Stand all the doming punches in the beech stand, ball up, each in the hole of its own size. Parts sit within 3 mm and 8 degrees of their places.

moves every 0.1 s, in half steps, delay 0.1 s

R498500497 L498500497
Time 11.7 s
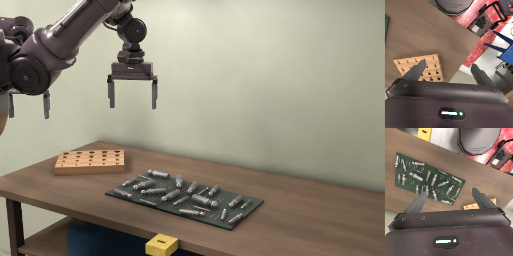C515 R457569571500600500400500507110e461482498 L364590622500600500400500507110e297507587

R496500498 B500500495
B500500483
B500500467
B500500453
B500500442
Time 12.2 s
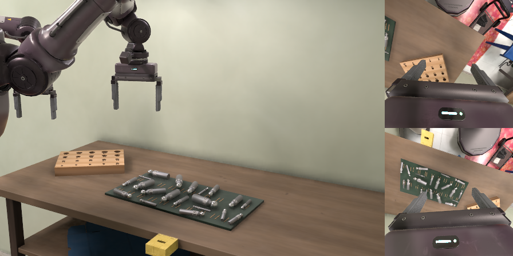C515 R462569564500600500401500514110e461482492 L372590621500600500401500514110e302507590

B500500435
B500500432
L493502498 B500500433
B500500439
B500500449
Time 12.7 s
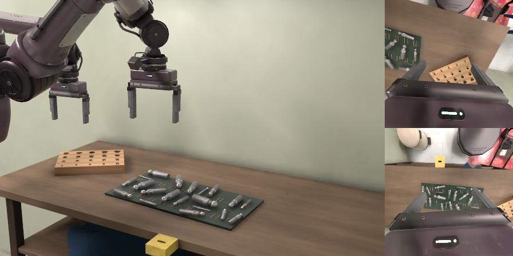C515 R476569533500600500408500538110e457482465 L403590611500600500408500538110e326507598

B500500462
B500500477
hold
hold
R496500501 B500500500
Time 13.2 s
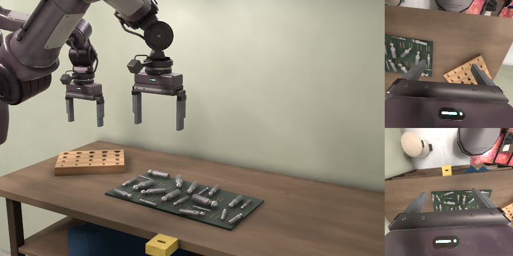C515 R479569520500600500412500547110e452482452 L414590605500600500412500547110e339507601

R496500498 B504497499
B514489499
L500502497 B526481500
B534475500
B536473499
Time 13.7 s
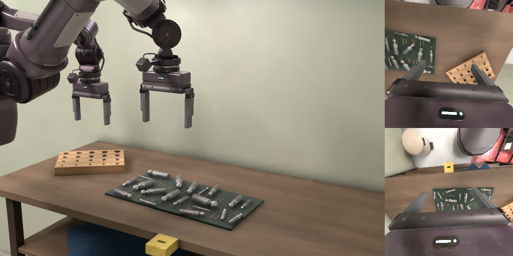C515 R487568524500600500412500547110e459482455 L422589608500600500412500547110e346507603

B533475499
B524482500
B511492500
hold
hold
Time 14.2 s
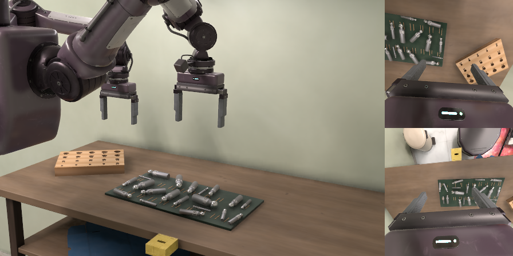C515 R504570531499600499412500547110e475482462 L439590616499600500412500547110e362507612

hold
hold
hold
hold
hold
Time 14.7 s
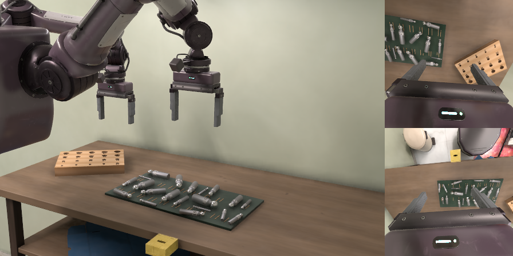C515 R503569531500600500412500547110e475482462 L438590616500600500412500547110e362507611

hold
hold
R496500498
R500504500 L499502498
R501506502501500502500
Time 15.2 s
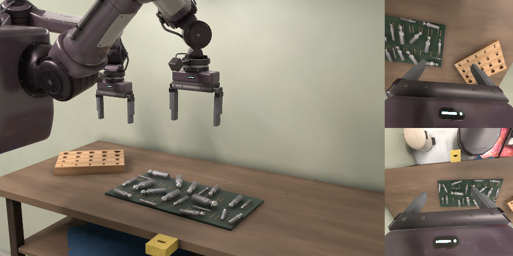C515 R502569530500600500412500547110e475482462 L437590616500600500412500547110e362507611

R498508501504502502500
R497510500506502505500e516524485
R494516499508502507500e521534481
R497522502512502509500e522540480
R498528507513502510500e526546478
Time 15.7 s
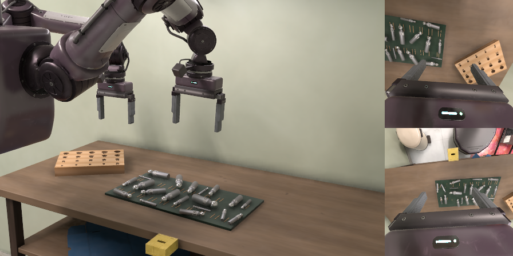C515 R502572531496600505413494549110e477486459 L437590615500600500412500547110e362507611

R495534509514500512500e530556479 L497502500
R488540514514500515500e531562481
R482544522515498516500e535570486
R475548530515494516500e537578489
R468552537517492515500e537584502
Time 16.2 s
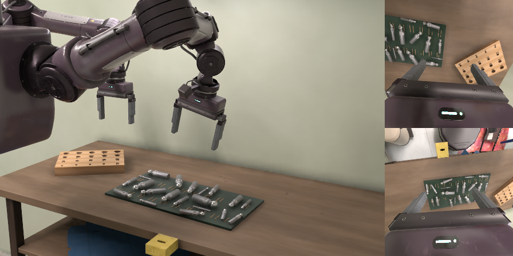C515 R501583535482597519415475546110e485502453 L438590615500600500412500547110e362507611

R460554546515488516500e538584513
R450552557515484516500e538584523
R438552564514480515500e537582535
R429548568513476513500e538578549
R421544572511472511500e534572560
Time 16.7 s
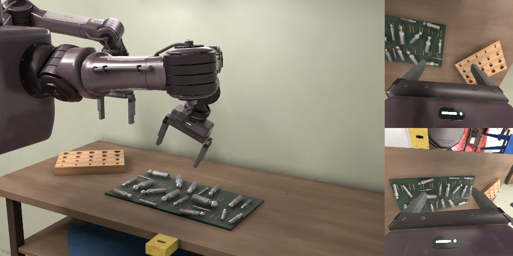C515 R488598550464589528414457528110e495525458 L438590615500600500412500547110e362507611

R414538575511468507500e530562571
R409534571510466503500e527552583
R408528567510462500500e522538590
R409526559508460497500e516522592
R411522552505458491500e509514597
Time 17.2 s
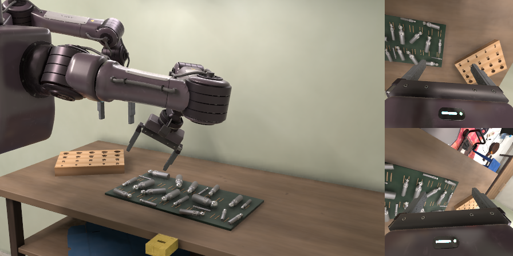C515 R464607569452585521413452494110e503542480 L438590616500600500412500547110e362507611

R418520544505458486500e503502599
R427520537505460484500e497492591
R439518530504460479500e492480585
R452518523504460476500e488468583
R465516520503464475500e484466574
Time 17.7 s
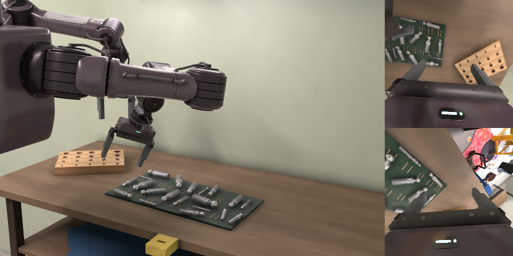C515 R445613580460592506416466457110e503542509 L438590615500600500412500547110e362507611

R475514517502468473500e480464566
R485512514502470473500e480464556
R494510512503472475500e482466542
R501508512503476475500e480466536
R505506509503478478500e482466526
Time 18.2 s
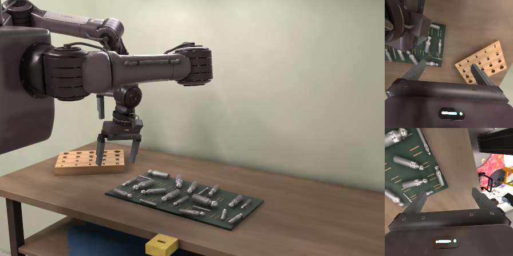C515 R441616585483599500427487433110e497532530 L438590616500600500412500547110e362507611

R505504509502482480500e486468518
R506502508502488483500e490476513
R505500506500490487500e496482505
R502502503501494492500e500490497
R501502502
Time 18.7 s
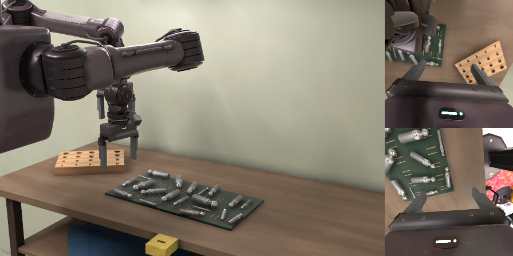C515 R444617587499600500436499423110e491524539 L438590615500600500412500547110e362507611

hold
R497500500500500500500
hold
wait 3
R494502499
hold
